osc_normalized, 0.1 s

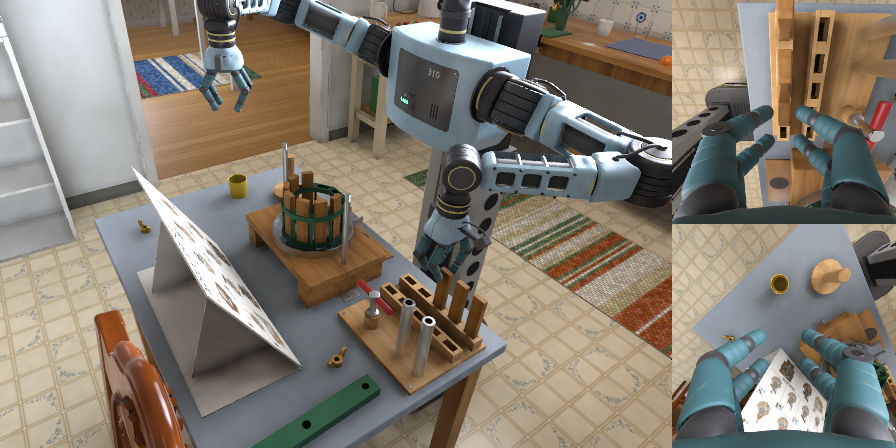R 504 -247 291, 0 0 -100, -81 59 0, 36, tips 19 -26 131, 19 26 131, -19 26 131, -19 -26 131. L 320 319 118, 0 0 -100, 100 0 0, 22, tips 19 19 131, 19 -19 131, -19 -19 131, -19 19 131. Base. Camera 908 786 734, -47 -66 -59, -83 56 4

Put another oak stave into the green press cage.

[0.000, 0.000, 0.000, 0.000, 0.000, 0.000, 0.35, 0.000, 0.000, 0.000, 0.000, 0.000, 0.000, 0.000, 0.000, 0.000, 0.000, 0.000, 0.000, -0.001, 0.001, -0.002, -0.002, 0.003, -0.001, 0.61, 0.000, 0.000, 0.000, 0.000, 0.000, 0.000, 0.000, 0.000, 0.000, 0.000, 0.000, 0.000, 0.000, 0.000, 0.000]
